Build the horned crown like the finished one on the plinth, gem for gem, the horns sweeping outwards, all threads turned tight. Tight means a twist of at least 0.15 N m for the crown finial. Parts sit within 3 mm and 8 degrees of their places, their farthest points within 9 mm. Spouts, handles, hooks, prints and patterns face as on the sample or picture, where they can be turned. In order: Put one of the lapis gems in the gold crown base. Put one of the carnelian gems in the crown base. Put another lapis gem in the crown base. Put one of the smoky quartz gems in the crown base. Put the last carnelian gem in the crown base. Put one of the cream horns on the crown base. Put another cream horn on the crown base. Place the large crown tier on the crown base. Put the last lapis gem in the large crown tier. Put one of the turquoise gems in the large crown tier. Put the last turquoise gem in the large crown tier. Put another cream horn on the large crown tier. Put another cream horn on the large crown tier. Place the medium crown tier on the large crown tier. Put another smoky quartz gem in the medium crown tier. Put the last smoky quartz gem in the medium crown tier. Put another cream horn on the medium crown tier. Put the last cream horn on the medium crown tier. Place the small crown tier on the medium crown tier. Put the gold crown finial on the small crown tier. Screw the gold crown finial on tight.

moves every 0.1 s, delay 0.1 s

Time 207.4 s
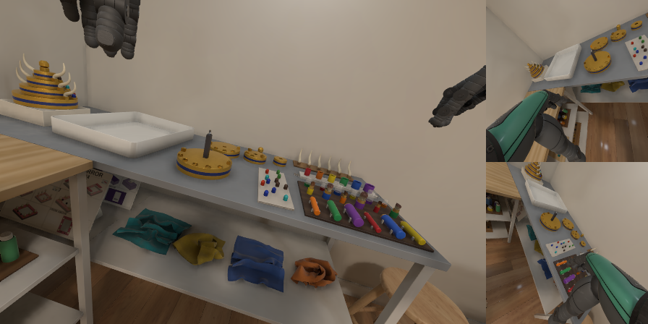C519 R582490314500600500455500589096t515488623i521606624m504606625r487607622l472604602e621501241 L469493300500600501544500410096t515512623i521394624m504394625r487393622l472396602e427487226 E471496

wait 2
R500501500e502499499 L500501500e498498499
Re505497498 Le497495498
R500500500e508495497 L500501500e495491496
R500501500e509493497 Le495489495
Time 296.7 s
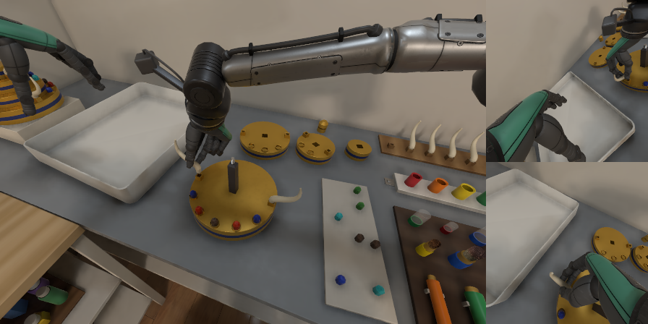C545 R473574326461588475525536590006t514536624i524556625m505557624r490543556l478542551e567508293 L418542335500600500444500417096t515512623i521394624m504394625r487393622l472396602e378519241 E497531

R499502499502499500500
R498504498504498500500
R498505498504497500500
R500505499502498501500
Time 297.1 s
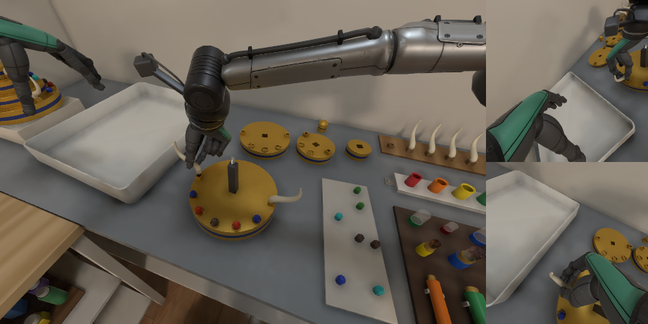C546 R473575326461589477523533591006t514536624i524556625m505557624r490543556l478542551e567508293 L418542335500600500444500417096t515512623i521394624m504394625r487393622l472396602e378519241 E497531

R501503499501499502500
hold
hold
hold
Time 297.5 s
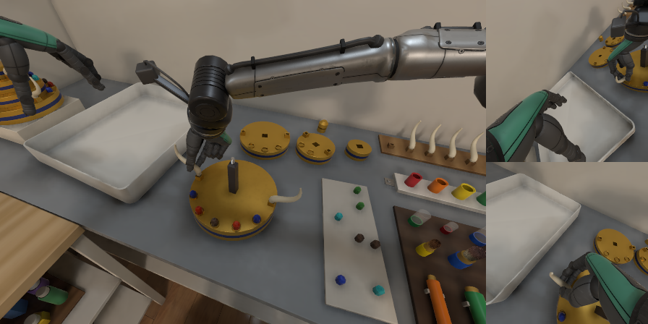C546 R473577326460589478521532592006t514536624i524556625m505557624r490543556l478542551e568508293 L418542335500600500444500417096t515512623i521394624m504394625r487393622l472396602e378519241 E497531

R500502500501499502500
R501504500502498504500
R503505499502498505500
R503506499502498505500m500491496
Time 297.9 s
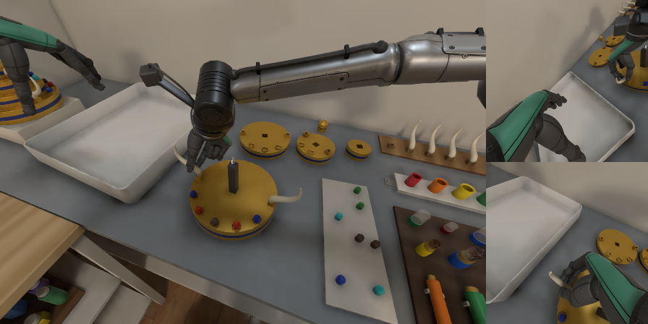C545 R473577326456587479518531593006t515536624i524556625m505557624r490543556l478542551e571510293 L418542335500600500444500417096t515512623i521394624m504394625r487393622l472396602e378519241 E497531

R502508499502498505500
R502509499502499504500
R502510499502499504500
R503510499502499504500
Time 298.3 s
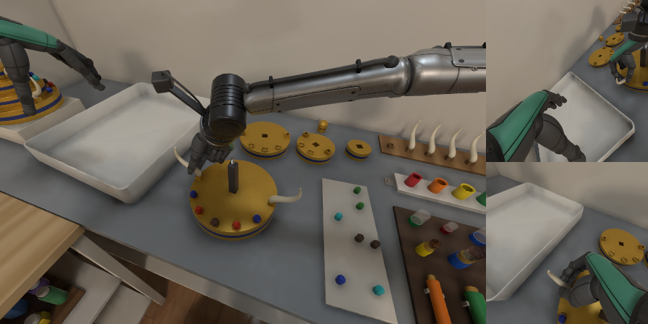C545 R473579326452585481515530594006t516535624i524556625m506556624r490543556l478542551e574511292 L418542336500600500444500417096t515512623i521394624m504394625r487393622l472396602e378520242 E497531

Rt498519493m500493497
hold
hold
R501507499500499501500
R502508499t497519493i498491496m499495498
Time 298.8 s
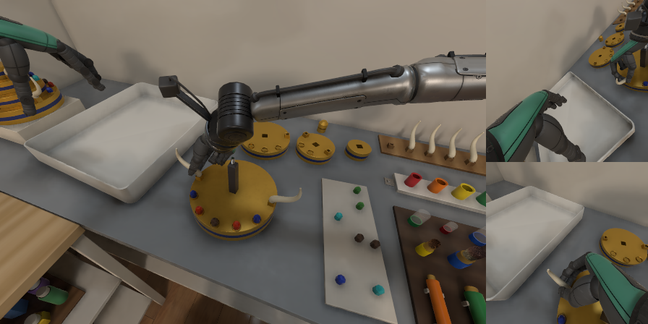C545 R473580326449584482513528595006t516535624i524556625m507555623r490543556l478542551e576513292 L418542336500600500444500417096t515512623i521394624m504394625r487393622l472396602e378520242 E497531

R502508499500499501500
hold
hold
R500503500497503493500
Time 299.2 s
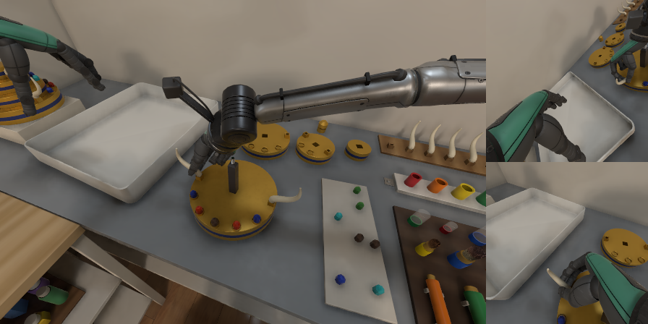C545 R473580326447583482511528595006t516535624i523557625m506555623r490543556l478542551e577513292 L418542336500600500444500417096t515512623i521394624m504394625r487393622l472396602e378520242 E497531

R498498501494505487500t497514495i499493497m500497499
R497497501494505486500t499505498i500498499m500498499e473487503
R497496501496503490500t501499500i500501500m500499499
R499497500498502495500t501499500i500502500m500500499
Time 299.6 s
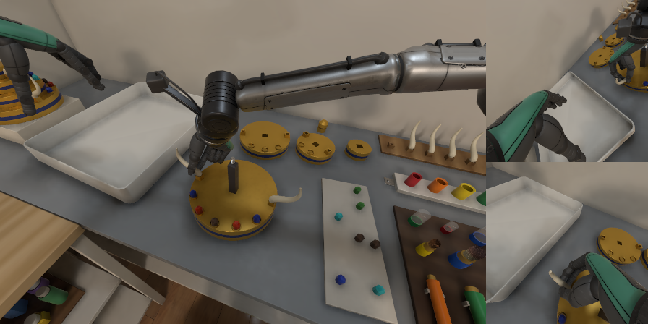C546 R473579326459589479520532593007t515535624i524557625m506557624r490543556l478542551e569509293 L418542335500600500444500417096t515512623i521394624m504394625r487393622l472396602e378519241 E497531

Rt501498500i500502500m500500499
Rt501498500i500503500m500501499
Rt501496500i500504500m500503499
hold
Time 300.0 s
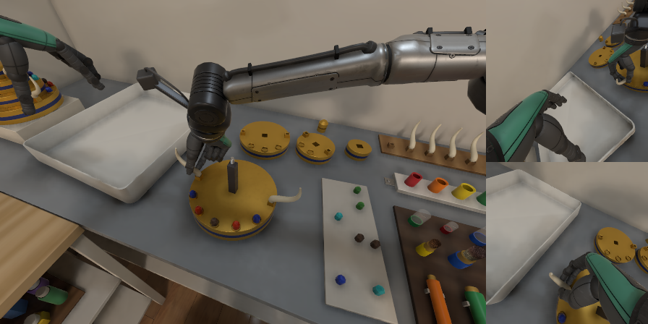C546 R473579326461589478522532592012t516532624i524560625m506558623r490543556l478542551e567509293 L418542335500600500444500417096t515512623i521394624m504394625r487393622l472396602e378519241 E497531

Rt500498500i500503500m500503501r500499502l500499501
Rt499499500m500502502r500496503l501497503
R500496500m500502502r500498506l500499504
R500491500t499500500m500502501r500499504l500499503
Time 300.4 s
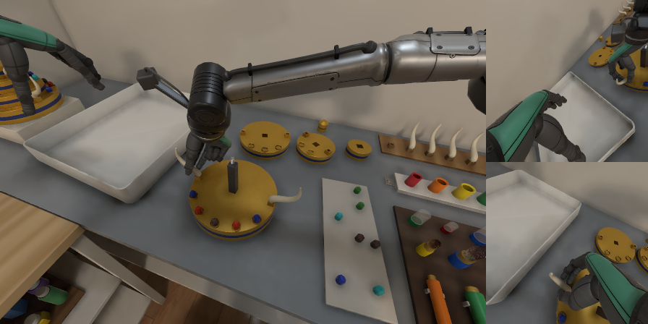C546 R473579326461589478522532592018t516529624i524563625m506562624r490540558l478540553e568509293 L418542335500600500444500417096t515512623i521394624m504394625r487393622l472396602e378519241 E497531

R500482500t499500500r500500503l501499506
R500475500i500501501r500501504
R500473500e502488496
R500479499r500500503e502490496
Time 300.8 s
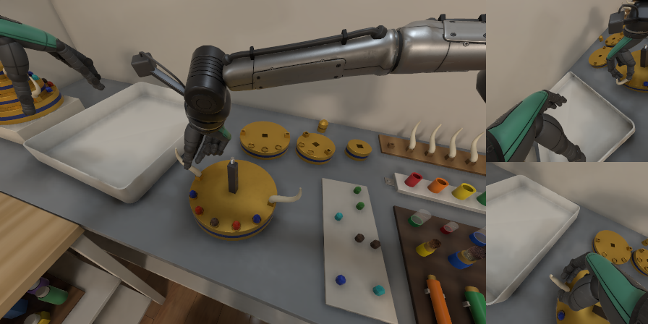C546 R473571326461589478522532592020t515529624i524564625m506564625r490541563l479539559e568506292 L418542335500600500444500417096t515512623i521394624m504394625r487393622l472396602e378519241 E497531

R500486499e500492497
R500494499
Rr500500501
hold
